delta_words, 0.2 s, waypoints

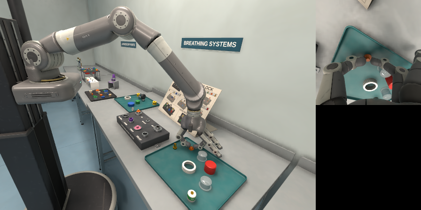R 186 465 584, 8 100 -4, 91 -9 -41, 10, tips 0 -18 158, 30 124 157, 0 15 160, -30 124 157. Base. Camera 487, 2 39 92, 100 -4 0

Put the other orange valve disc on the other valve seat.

R right 0 close 8t500504500i500500500m500495500r500499501
